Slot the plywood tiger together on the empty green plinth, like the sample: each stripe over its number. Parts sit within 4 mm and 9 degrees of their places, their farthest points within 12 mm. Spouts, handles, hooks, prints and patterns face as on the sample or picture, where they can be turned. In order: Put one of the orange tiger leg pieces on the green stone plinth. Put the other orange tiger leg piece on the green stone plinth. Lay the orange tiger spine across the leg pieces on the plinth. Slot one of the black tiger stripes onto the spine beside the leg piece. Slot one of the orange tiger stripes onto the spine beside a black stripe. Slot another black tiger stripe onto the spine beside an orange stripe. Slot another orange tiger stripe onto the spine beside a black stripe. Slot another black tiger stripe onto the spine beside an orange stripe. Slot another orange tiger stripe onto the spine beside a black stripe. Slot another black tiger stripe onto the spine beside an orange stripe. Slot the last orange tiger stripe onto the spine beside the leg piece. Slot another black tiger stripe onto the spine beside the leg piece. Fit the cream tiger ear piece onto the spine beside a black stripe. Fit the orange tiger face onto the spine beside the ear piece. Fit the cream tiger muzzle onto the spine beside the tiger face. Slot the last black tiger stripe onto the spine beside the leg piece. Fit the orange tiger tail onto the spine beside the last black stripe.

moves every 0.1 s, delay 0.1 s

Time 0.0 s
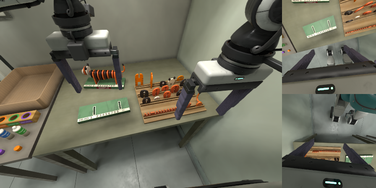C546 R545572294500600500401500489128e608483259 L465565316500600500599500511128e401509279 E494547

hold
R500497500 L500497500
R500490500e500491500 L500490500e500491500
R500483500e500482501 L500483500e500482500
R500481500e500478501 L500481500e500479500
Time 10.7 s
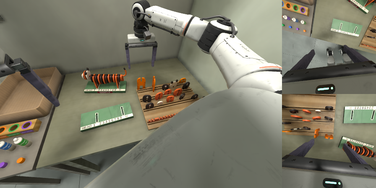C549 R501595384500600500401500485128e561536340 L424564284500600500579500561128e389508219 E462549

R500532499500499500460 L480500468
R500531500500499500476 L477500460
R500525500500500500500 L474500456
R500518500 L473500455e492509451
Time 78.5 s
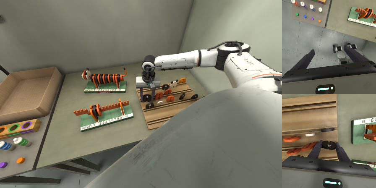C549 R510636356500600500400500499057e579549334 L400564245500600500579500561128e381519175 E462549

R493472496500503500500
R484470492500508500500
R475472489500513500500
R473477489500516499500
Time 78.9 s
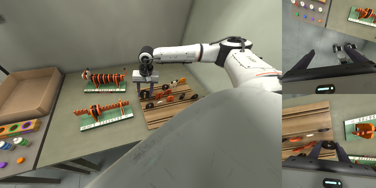C549 R503623353500600500401500511057e576546335 L400564245500600500579500561128e381519176 E462549

R474482490500518500500
R475485489500518500500
R475486489500518500500
R474487489500518500500
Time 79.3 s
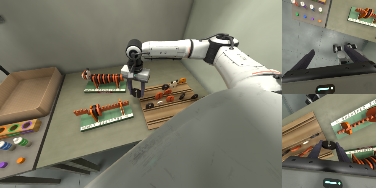C549 R492616348500600500407500538057e566546338 L400564245500600500579500561128e381519175 E462549

R473488489500518501500
R473489488500517501500
R474489488500517500500
R474489489500518500500e474493502
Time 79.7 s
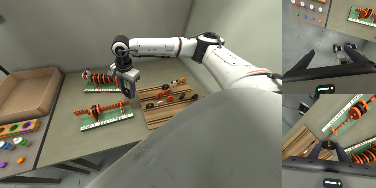C549 R480611343500600500421500561057e555545340 L400564245500600500579500561128e381519176 E462549

R473489489500518501500e474493501
R473489488500517501500
R473489488500517501500
R473491488500518500500
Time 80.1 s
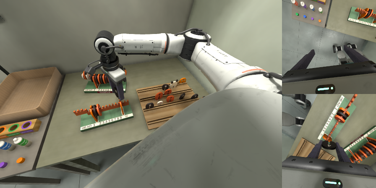C549 R468606338500600500440500580057e543543340 L400564245500600500579500561128e381519176 E462549

R472493488500518500500
R468495487500517500500
R467498486500516501500
R472505488501512501500
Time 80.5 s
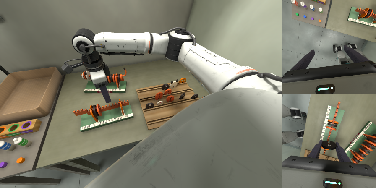C549 R454603332500600500464500593057e529542337 L400564245500600500579500561128e381519176 E462549

R479512491501507501500
R488514495500503500500
R495512498
R499507499
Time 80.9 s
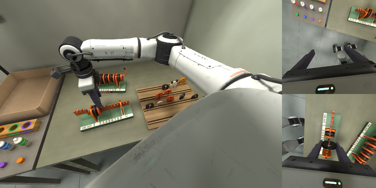C549 R448609329500600500470500595057e523544335 L400564245500600500579500561128e381519176 E462549

hold
hold
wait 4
R500506500
R499513500
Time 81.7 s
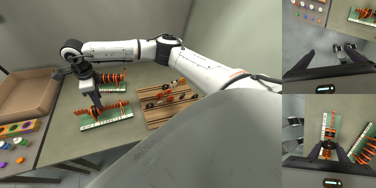C549 R448609329500600500470500595057e523545335 L400564245500600500579500561128e381519176 E462549

R499519500
R500521501
R500522500
R501523500
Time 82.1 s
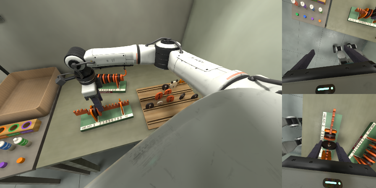C549 R448616329500600500470500595057e523548334 L400564245500600500579500561128e381519176 E462549

R501524500
R501524500
R501521500
R501517500
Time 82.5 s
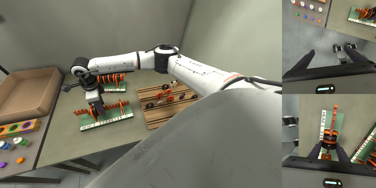C549 R447626329500600500470499595057e522553333 L400564245500600500579500561128e381519176 E462549

R501510500
R501505500
hold
hold
R501502500500500500510
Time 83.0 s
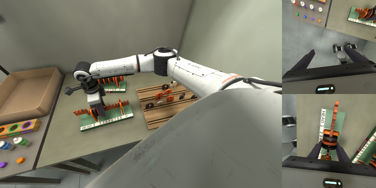C549 R447629329500600501470499595057e522554333 L400564245500600500579500561128e381519176 E462549

R501500500
hold
hold
hold
hold
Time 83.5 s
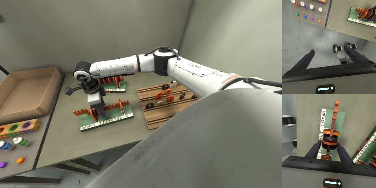C549 R448629329500600501470499595067e523554333 L400564245500600500579500561128e381519176 E462549

hold
R500492500
R500484500
R500475500
R500468500
R502470501
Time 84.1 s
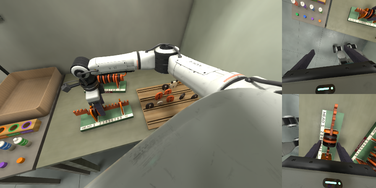C549 R448620329500600501470499595067e523549334 L400564245500600500579500561128e381519175 E462549

R506476503
R518485507500496500500
R529492511499491500500
R533498513499486499500
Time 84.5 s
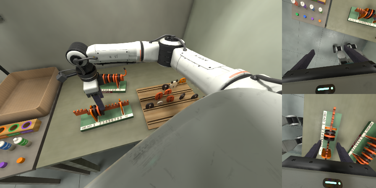C549 R454611331499600501465499594067e531545337 L400564245500600500579500561128e381519176 E462549

R531502513500483499500
R529504511500482500500
R527503510500482500500
R526503510500482499500
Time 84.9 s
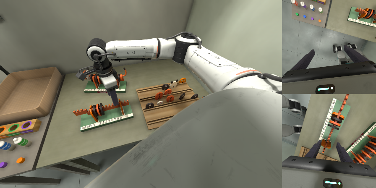C549 R466611336499600501446499584067e541545339 L400564245500600500579500561128e381519175 E462549

R525504510500481499500
R525504510499481499500
R525504510499482500500
R525504510500482500500
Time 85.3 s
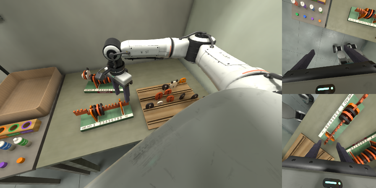C549 R477613341500600500424500565067e552545340 L400564245500600500579500561128e381519175 E462549

R525503510500482499500
R525503510500482499500
R526503510500481500500
R526504510500481500500
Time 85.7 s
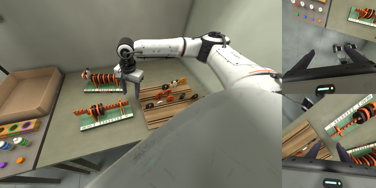C549 R490615346500600500407500538067e566545338 L400564245500600500579500561128e381519175 E462549

R525504510500482500500
R525503510500482499500
R525503510500482499500
R525503510500481500500
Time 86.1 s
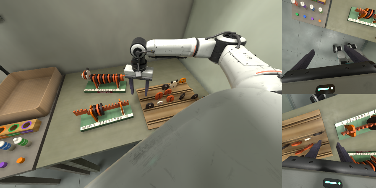C549 R501616350500600500400500510067e576544336 L400564245500600500579500561128e381519175 E462549

R526503510500481500500
R526503510500482500500
R526504510500482500500
R528505511500482499500
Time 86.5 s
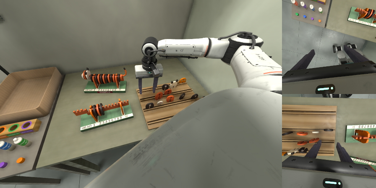C549 R512618354499600500402499481067e586543332 L400564245500600500579500561128e381519175 E462549

R531506512500483499500
R530507512500487500500
R526509511500492500500
R518510507
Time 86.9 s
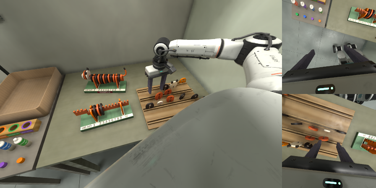C549 R524620359500600500408500461067e592542328 L400564245500600500579500561128e381519175 E462549

R510509504501499500500
R505506502
hold
hold
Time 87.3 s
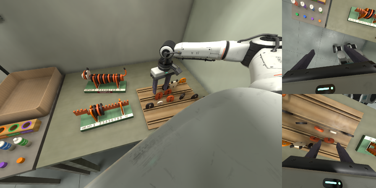C549 R530624361500600500409500458067e595542326 L400564245500600500579500561128e381519176 E462549

hold
R499499500
hold
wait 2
R500506500
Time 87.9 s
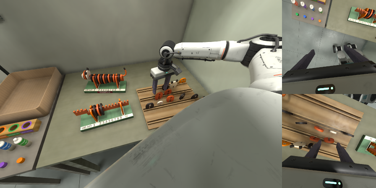C549 R530624361500600501409500458067e595542326 L400564245500600500579500561128e381519176 E462549

R500513500499500500500
R500519500
R500522500
R500523500e495502503
